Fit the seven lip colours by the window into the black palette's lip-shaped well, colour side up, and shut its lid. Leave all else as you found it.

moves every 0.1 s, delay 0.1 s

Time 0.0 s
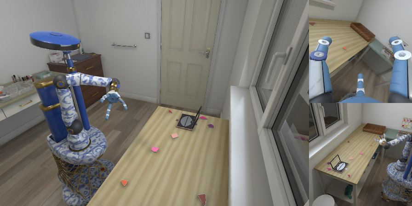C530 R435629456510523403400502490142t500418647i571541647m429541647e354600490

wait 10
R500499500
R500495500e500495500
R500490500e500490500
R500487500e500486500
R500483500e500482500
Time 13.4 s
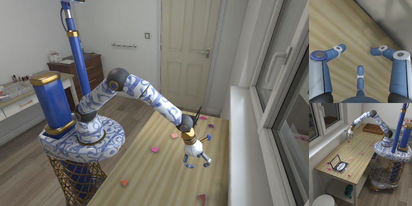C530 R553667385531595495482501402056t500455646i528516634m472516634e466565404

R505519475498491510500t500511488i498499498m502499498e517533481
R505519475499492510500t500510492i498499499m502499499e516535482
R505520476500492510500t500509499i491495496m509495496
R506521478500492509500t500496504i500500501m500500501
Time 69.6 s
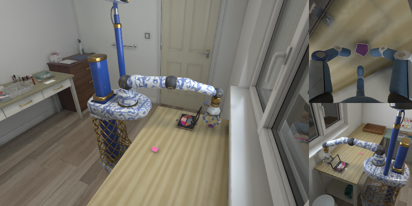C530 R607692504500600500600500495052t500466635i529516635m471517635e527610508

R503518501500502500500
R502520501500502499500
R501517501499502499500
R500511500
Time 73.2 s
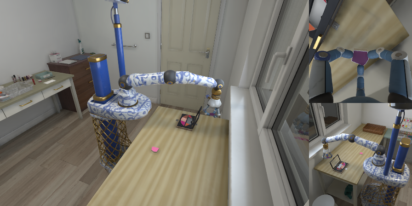C530 R603670506501600499597499477037t500473633i523513632m478513633e522592504

R451472508501512500500
R445488510501513501500
R443504510501513501500e465459491
R446518509501512501500e472472494
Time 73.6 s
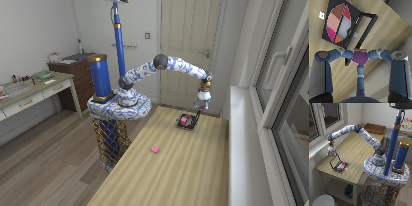C530 R577665510502600499590498456037t500473633i523513632m478513633e505568499

R457535507501511502500e487488497
R470547505501511502500e503503498
R484551503501510501500e513515498
R494546501500508500500e517520499
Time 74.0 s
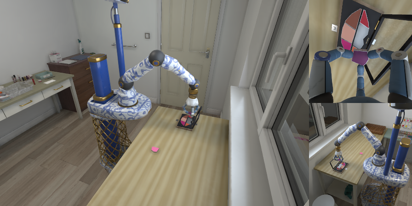C530 R565685512500600500582500442037t500473633i523513632m478513633e505567498

R498535501500505500500i496499498m504499498
R499524501500502500500
R500511500
R500503500
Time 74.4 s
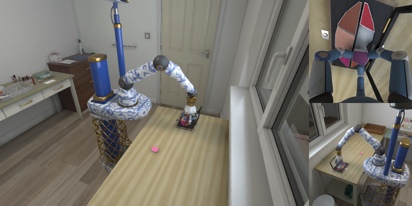C530 R565693512500600500580500440037t500473633i523514632m478514632e509573498

hold
hold
R501502499500502500500
R501504499500503500500
R500505500
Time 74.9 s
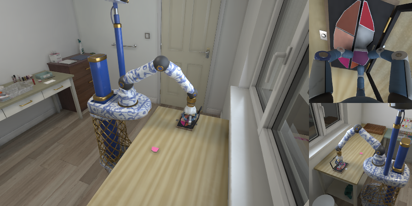C530 R565694512500600500578500438037t500473633i523514632m478514632e510574498

R500505500
R500504499
R500503499
R499502500
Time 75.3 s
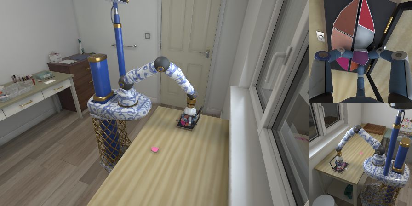C530 R565696512500600500578500438037t500473633i523514632m478514632e511575498

R499502500
R499502500
R498502500
R498502501
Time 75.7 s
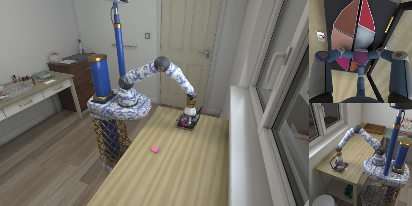C530 R565696512500600500578500438037t500473632i523514632m478514632e511575498

hold
R499502500
hold
R500503499
Ri495499498m503499499
hold
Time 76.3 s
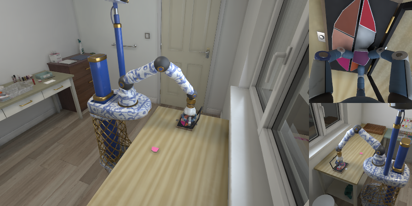C530 R565696512500600500578500438037t500474632i524514632m478514632e511575498

hold
R500501499t500501500i498499499m501499500
Rt500499500i500499500m501500500
R500500499i501500500m499501500
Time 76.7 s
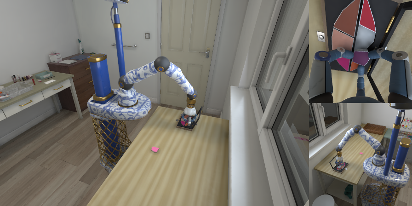C530 R565696512500600500578500438037t500474632i524515632m478514632e511575498

R500500500t500498500i501501500m498501500
R500500500500499500500i501501500
R501500500
Rt500499500
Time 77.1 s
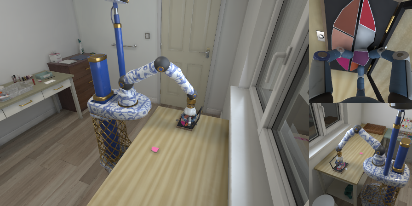C530 R565696512500600500579500438041t500472632i525515633m477514631e511575498

Rm500501500
hold
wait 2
R500491500t500496502i505503502m495503502
R498482499i506503503m495502503
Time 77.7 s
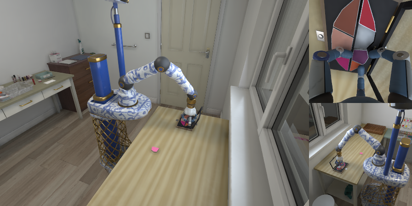C530 R565696512500600500579500438041t500471632i525516633m477515631e510574498

R492474493500504500500t500496502i504501501
R485470485500508500500i501500500m498500501
R474475473500511500500t500499501
R465485463501514500500m499500500
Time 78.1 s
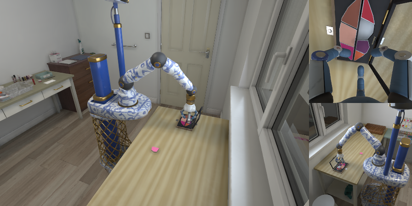C530 R558683505501600499572499430051t500467634i530517634m472517634e500564497

R461493459501517501500i500499500e469483485
R459498459500519501500e472487486
R459499458500520501500e473489488
R459500457500521501500e474490489
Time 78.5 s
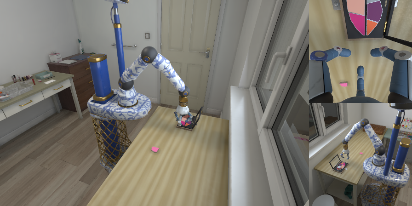C530 R543681489501600500552500415051t500467634i530517634m471517634e487557491

R460500458500521501500
R460500459500521501500
R460500459500520500500
R459500457500520500500
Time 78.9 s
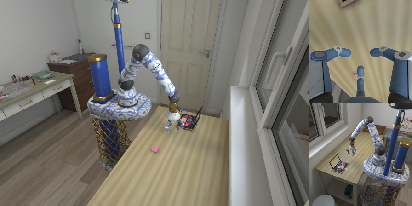C530 R522681468501600501518500402051t500467634i530517634m471517634e476554486

R459501458499519501500
R460502459499517501500e478502487
R462506461500515500500
R466511465500513500500
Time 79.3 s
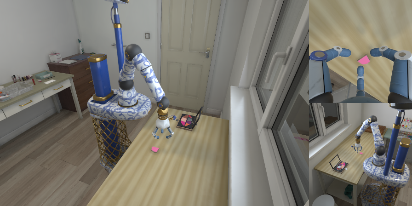C530 R506682452500600500494500400051t500467634i530517634m471517634e466555480

R478517478499508501500
R490520490499504501500
R497513496
hold
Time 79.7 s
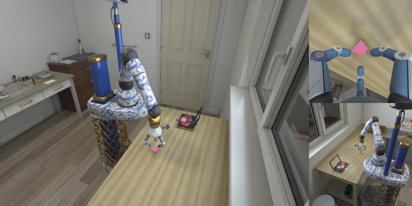C530 R498690444500600500483500401051t500467634i530517634m471517634e466559475

hold
hold
R500506500500501500500
R500513501500502500500
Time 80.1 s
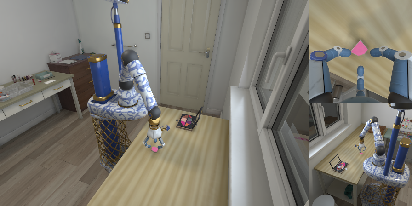C530 R498691444500600500483500402051t500467634i530517634m471517634e466560475

R501518501500502500500
R501520501500502500500
R500516500
R500510500500501500500
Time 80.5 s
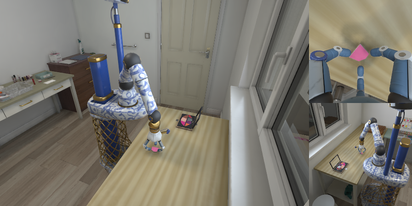C530 R498698444500600500480500402051t500467634i530517634m471517634e470565471

R500505500
hold
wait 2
Rt500505498i495498498m504497498
hold
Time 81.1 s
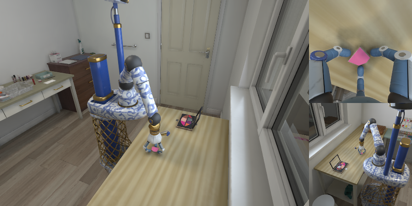C530 R498700444500600500479500402051t500467634i530517634m471517634e470566471

hold
Ri496498500m505497500
Ri496497500
Ri496497500m504498500
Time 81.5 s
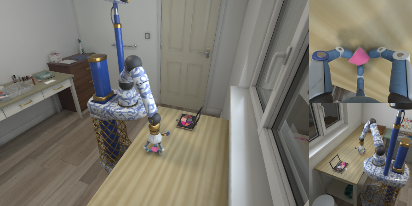C530 R498700444500600500479500402040t500471632i524514633m476513633e470566471

Rt500503500i500500499m501500500
Rt500502500i498499499m502499499
Rt500504499i495498498m504498498
Rt500502499i495498498
Ri497498498m503498498
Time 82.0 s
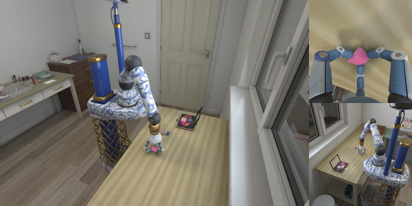C530 R498700444500600500479500402037t500473633i522513633m478513633e470566471

hold
hold
R500491500i497499499
R501481501
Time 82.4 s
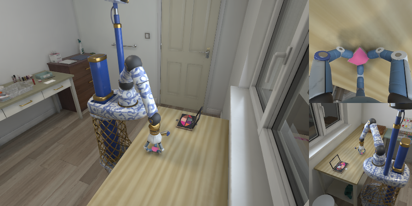C530 R498698444500600500479500402037t500472633i523513632m478513632e470565472

R505470506500496500500
R511463513500491500500
R523468526500487500500e497480521
R534477537500483500500i497498499m504499499
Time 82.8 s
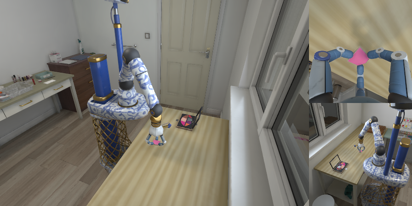C530 R504685450500600500491500400037t500473633i522513632m478513632e467556480

R539487542500479500500t500503499
R540496545501477500500m504498498
R541499545501475500500t500502499
R541500545501473500500m503498498
